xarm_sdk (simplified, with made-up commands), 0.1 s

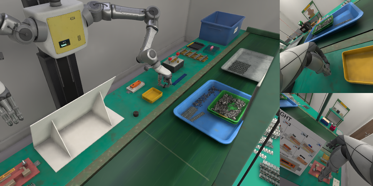R 493 -501 1050, 0 0 -100, 100 0 0, 104, tips 9 -10 133, 25 112 135, 7 113 135, -11 113 131. L 641 300 783, 3 1 -100, -91 -41 -3, 0, tips 18 -40 123, 19 -59 124, 7 -48 70, -11 -45 62. Base. Camera 1193 -588 1552, -51 59 -62, 76 65 0
right.set_servo_cartesian([493.1, -501.1, 1049.6, -179.9, -0.1, 90.0])
right.set_gripper_position(850)
right.move_thumb(8.8, -10.0, 133.1)
right.move_index(24.9, 112.2, 134.9)
right.move_middle(6.5, 112.7, 135.3)
right.move_ring(-11.4, 113.1, 131.3)
left.set_servo_cartesian([641.4, 299.7, 782.7, -178.0, 0.0, -65.9])
left.set_gripper_position(0)
left.move_thumb(17.8, -39.7, 123.0)
left.move_index(19.1, -59.3, 124.4)
left.move_middle(6.8, -48.2, 69.7)
left.move_ring(-11.0, -45.1, 62.5)
base.move(0.0, 0.0, 0.0)

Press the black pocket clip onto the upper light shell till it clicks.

right.set_servo_cartesian([493.3, -501.0, 1049.5, -179.9, -0.1, 90.0])
left.set_servo_cartesian([640.6, 299.8, 784.8, -178.1, 0.0, -65.9])
left.move_thumb(18.8, -46.6, 120.6)
left.move_index(20.1, -53.5, 122.1)
left.move_middle(6.7, -47.7, 70.0)
left.move_ring(-11.0, -44.4, 63.0)
